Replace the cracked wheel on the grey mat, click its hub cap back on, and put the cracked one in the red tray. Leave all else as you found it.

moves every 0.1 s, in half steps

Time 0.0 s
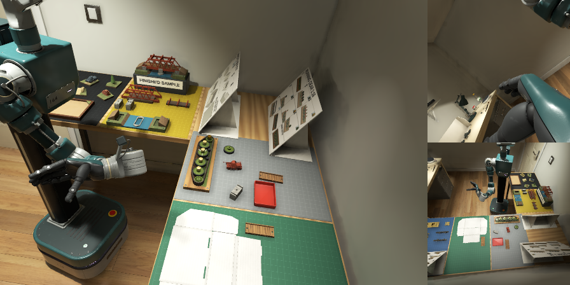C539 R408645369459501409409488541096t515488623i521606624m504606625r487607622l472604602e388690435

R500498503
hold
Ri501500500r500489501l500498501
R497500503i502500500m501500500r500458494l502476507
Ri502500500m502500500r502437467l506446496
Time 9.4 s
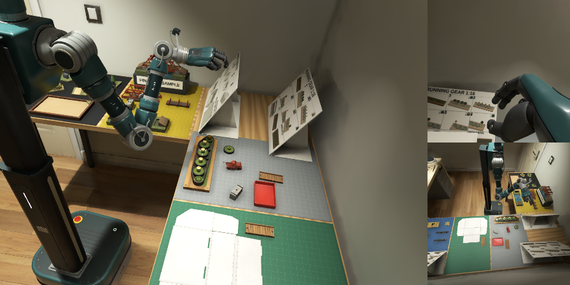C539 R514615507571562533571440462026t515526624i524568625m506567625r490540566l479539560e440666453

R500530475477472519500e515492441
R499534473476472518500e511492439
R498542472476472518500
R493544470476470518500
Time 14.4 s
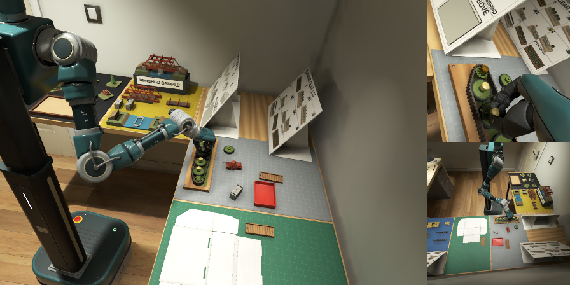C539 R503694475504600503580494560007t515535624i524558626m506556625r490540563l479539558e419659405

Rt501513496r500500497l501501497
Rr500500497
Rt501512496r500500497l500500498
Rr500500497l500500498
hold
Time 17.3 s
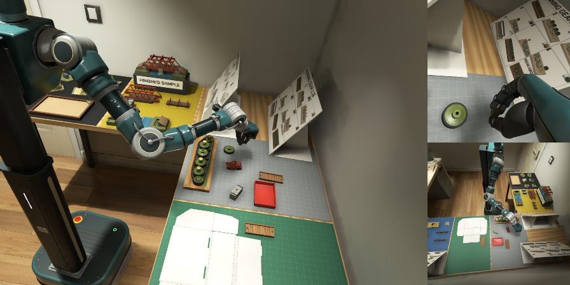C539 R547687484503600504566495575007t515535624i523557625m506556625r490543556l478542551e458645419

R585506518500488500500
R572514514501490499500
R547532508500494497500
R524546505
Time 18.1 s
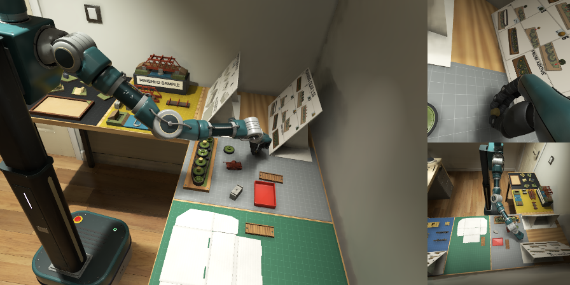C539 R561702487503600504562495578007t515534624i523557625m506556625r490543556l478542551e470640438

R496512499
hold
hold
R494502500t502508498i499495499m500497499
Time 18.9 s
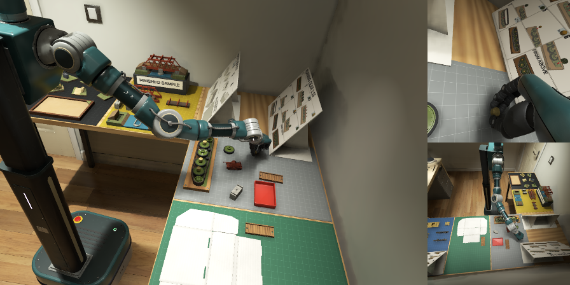C539 R561703487504600504562494578010t514534624i524559626m506558625r490543556l478542551e470640439

Rt500497500i499502500m500502500
Rt500493500i500505499m500506499r500499501l500499501
Rt501490501i500508500m500509500r500499502l500500503
Rt501489501m500507500r500498506l501498505
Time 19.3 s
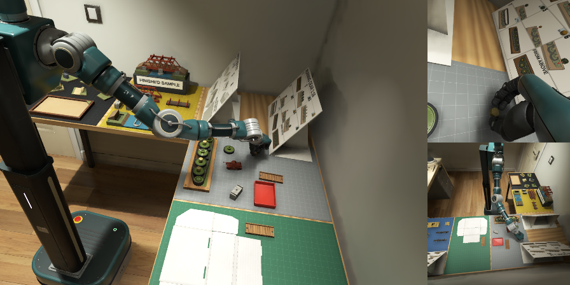C539 R561703487504600504562494578020t514531624i523566625m506566625r490542557l478541553e470640439

Rt501489501i500503501r500499504l500499503
Rt501490501r500499507l501498504
Rt501491501r500499505
Rr500499503l501499503
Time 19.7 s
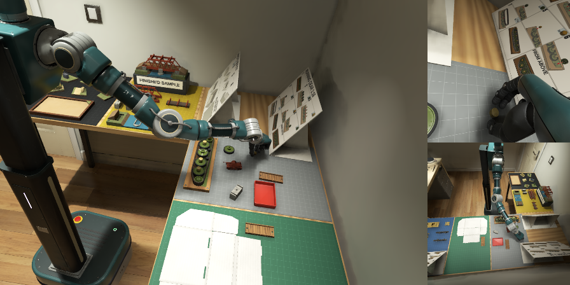C539 R561703487504600504562494578027t515525624i523567626m506568625r490540565l479539558e470640439

R494498497r500500502
R494494497
R494486497t500495501l500500501
R494476497t499499500
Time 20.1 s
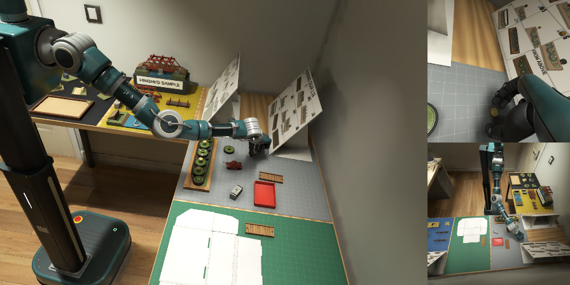C539 R561702487503600504562495578033t516520625i523567626m506568625r490540566l479539559e470640438

R496466499t499505500
R496460499t500506500
R497470500t500505500
hold
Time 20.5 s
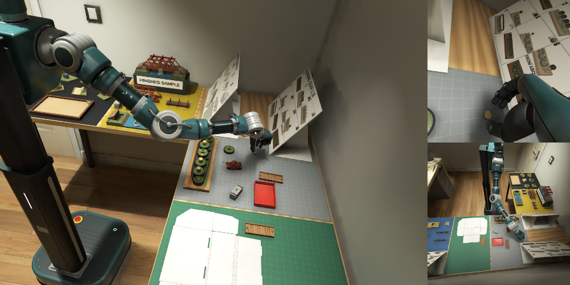C539 R561696487504600504562494578028t515525625i523567626m506568625r490541566l479539560e470639435

hold
Rt500501500
R496498499
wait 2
R494496497
R493496496
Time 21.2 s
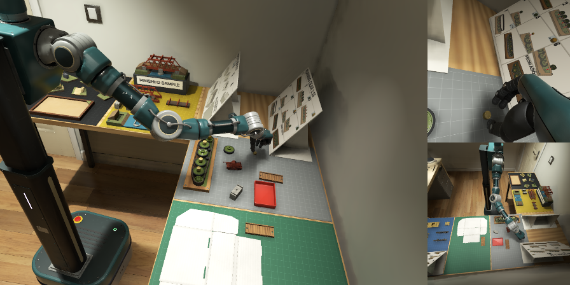C539 R561696487503600504562495578026t515526625i523567626m506568625r490541566l479539560e470639435

hold
hold
hold
Rt500499500i500502500m500499500
Rt499491502i499511502m500492496
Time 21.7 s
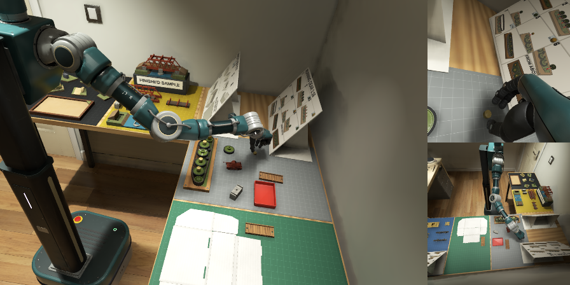C539 R560696486503600504562495578027t515526625i523569626m506567625r490541566l479539560e469639434

Rt500478502i497524502m499479478
Rt500470499i496528499m500478461
Rt501471497i495526496m499487459
Rt500482496m501497473
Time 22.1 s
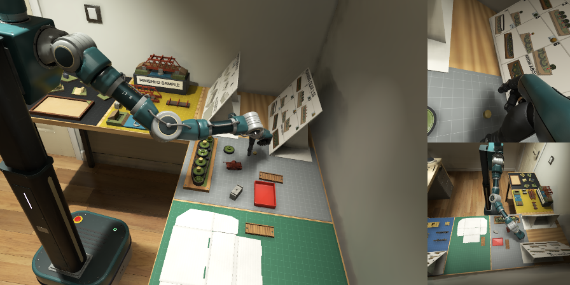C539 R560696486503600504562495578065t515493624i519602625m505544581r490541566l479539560e469639435

Ri496507498m501498491
Ri497502499m501500496
Rt500499500
hold
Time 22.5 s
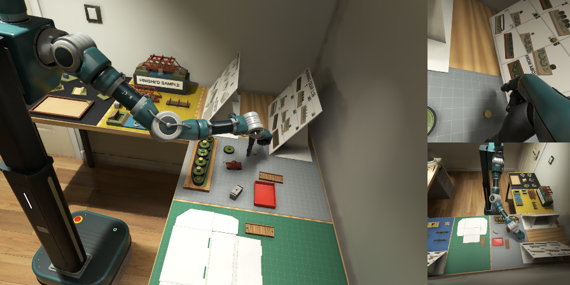C539 R560696486503600504562495578071t515488623i515605624m506544575r490541566l479539560e469639435

hold
hold
R496468499t500505501i500495501
R493440498t500510501i500489501
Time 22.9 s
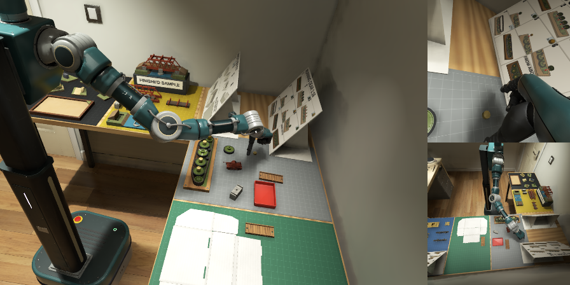C539 R560695486503600504562495578069t515489623i515602625m506544574r490541566l479539560e469639434

R483432497499502499500t500511501i500488501
R466452494496504496500t500511499i500492498
R446472491493506493500t500511494i500492490
R431486489490508490500t500512487i501489483
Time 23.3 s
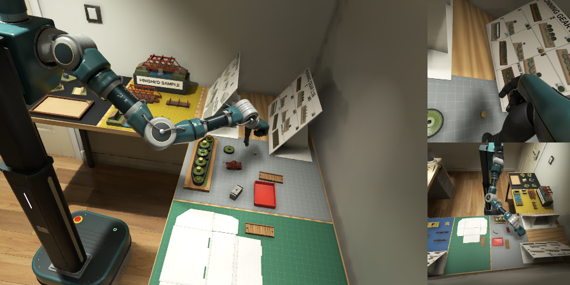C539 R553684485507600501564495577042t515507621i515585620m506544574r490541566l479539560e466639425

R422494486487510490500t501511484i501490484
R420498486487510490500t501509488i501490491
R420500486487510490500t501512494i501490498
R420502486489510489500t501510498i501495500
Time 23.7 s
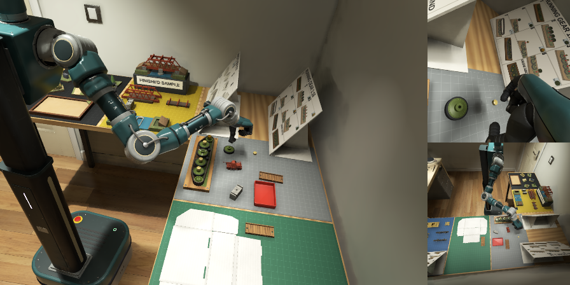C539 R538684481515598491569496572022t517521607i517571608m506544574r490541566l479539560e455645414

R421500485489510489500t500504499i500495500
R421500485489510491500i500497500
R421500487487510490500t500499500
R421502487487510490500t500502500
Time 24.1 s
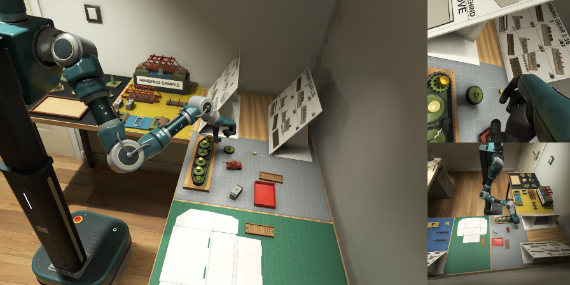C539 R522684478522596482574496567018t517523606i517568608m506544574r490541566l479539560e443650408

R421502487487510490500t500501500i500498500
R422502486487510490500t500503499i501496499m500500498r500500498l500501498
R427504488487510490500t500501500i500499500m499500500r500499500l500501500
R434508489490510490500i500502500m500500501
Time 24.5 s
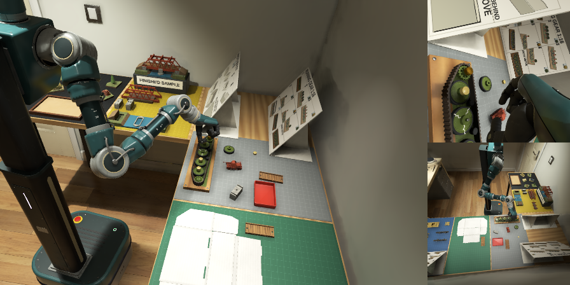C539 R509684475527593474578495563014t517526606i518565607m506544573r490540565l478540559e432655405

R455522494493506493500r500500501l500500501
R475532497
R492526500
hold
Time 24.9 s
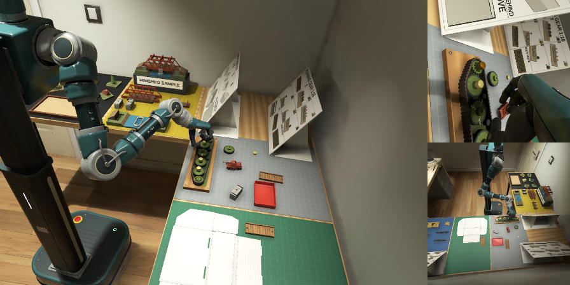C539 R503689474529591471579494561015t517526606i517568608m506544574r490540566l478540560e425657404

hold
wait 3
R500500500
R501500501
hold
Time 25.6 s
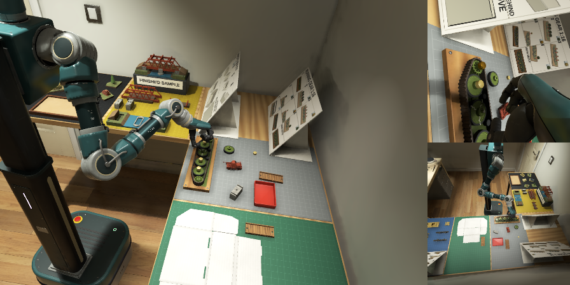C539 R504689474529591471579495561015t517526606i517568608m506544574r490540566l478540560e425657405

hold
hold
R499518501
R499536501
R497546500
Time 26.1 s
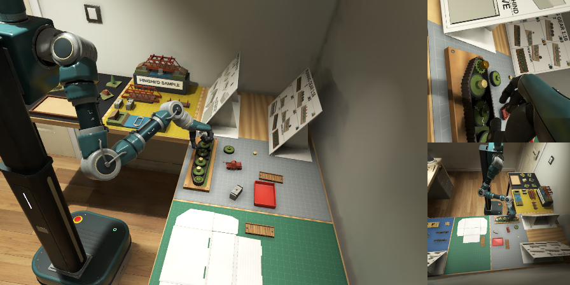C539 R504692474529591471579495561015t517526606i517568608m506544574r490540566l478540560e424658405

R499544499
R497534500
R499522501
R499510501
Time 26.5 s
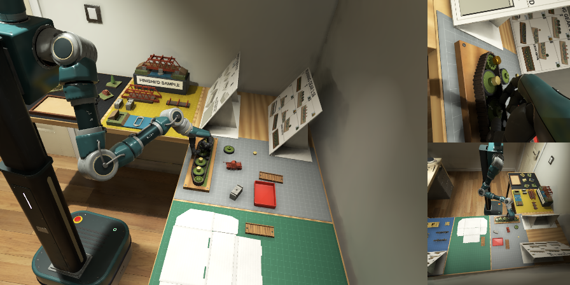C539 R504699474529591471579495561015t517526606i517568608m506544574r490540566l478540560e422659406

hold
Rt501501500
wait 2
Rt502500501i500499500
hold
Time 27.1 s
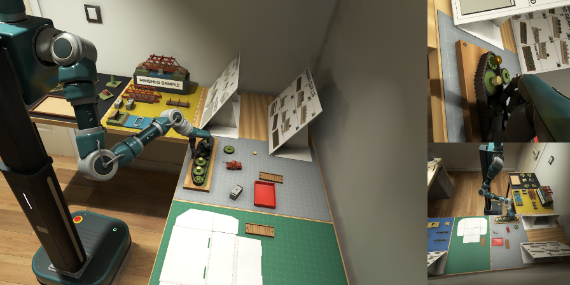C539 R504700474529591471579494561014t516526606i517568607m506544574r490540566l478540560e422659406

Rt501503501i500497501
Rt501505500i500495500
hold
Ri501495500
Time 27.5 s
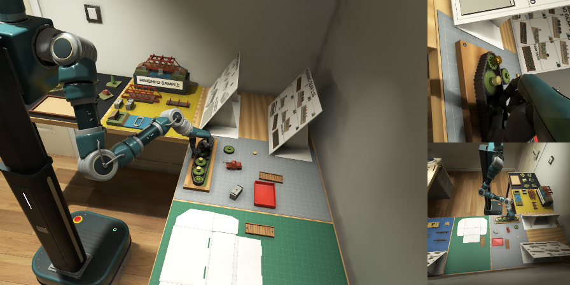C539 R504700474529591471579494561009t517530606i518564608m506544574r490540566l478540560e422659406

Ri501495500
Rt501499500i501495500
Rt500497500i500495500
Rt501500500i500499500
Rt500503499i500498498m500500498r500500498l501500499
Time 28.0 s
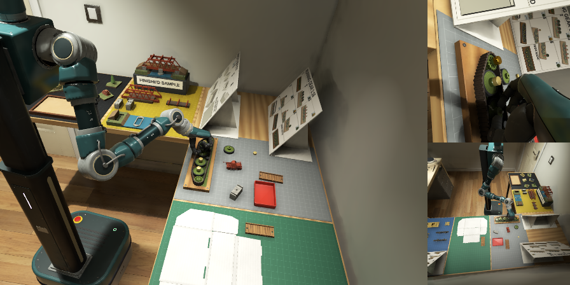C539 R504700474529591471579494561007t517529606i518558608m506544574r490540566l478540560e422659406

Rt501506498i501496497m500500497r500500497l501500497
Rt501505498i501495497m500500497
Rt501505499i501493498m500500497r500500497l501500497
Rm500500497r500500497
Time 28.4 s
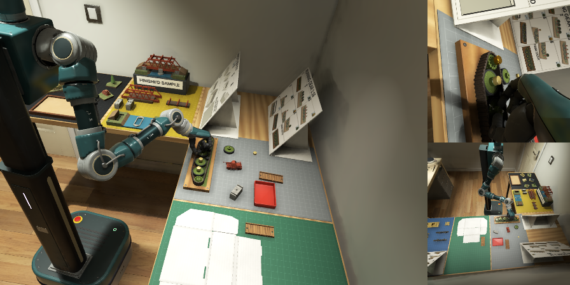C539 R504699474529591471579494561004t517532606i518559608m507544570r490540562l479540556e422659406

Ri501493497m500500497r500500497l500500498
Rm500500497r500500497l500500498
hold
R497496500m500500497r500501497l500501498
R497488500
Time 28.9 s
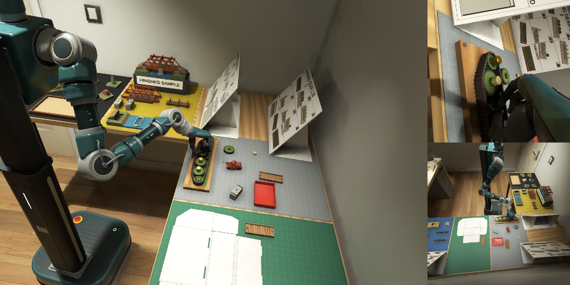C539 R504699474529591471579494561004t518532606i518559608m507544566r491540558l479540553e422659406

R500474500m500500497l500501498
R499464501t500502498i501495497m500501498r499501499
R499458501t500500499i501497498m500501499r499502499e518490493
R499458501t499501499i501496498m500500501r499501500l500500501e521490493
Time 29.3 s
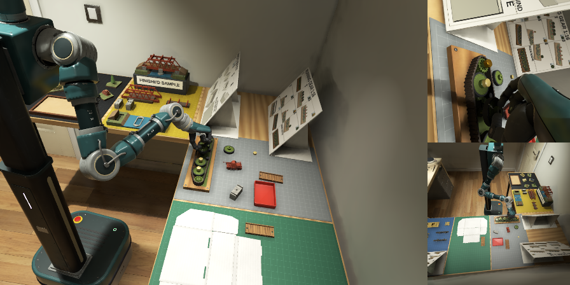C539 R504692474529591471579494561005t518532606i518559608m507545564r490542557l479541552e424658405

R499468501m500500502r500500501e516492496
Rr500500502l500500502e508496500
R497496500t500501499m500500502
hold
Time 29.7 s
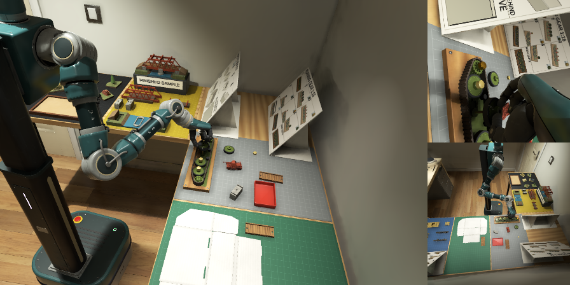C539 R504689474529591471579495561005t517532607i518559608m507545566r490542559l478541553e426657404

hold
R527492476500494500500
R553486451500486500500
R568488432500480500500
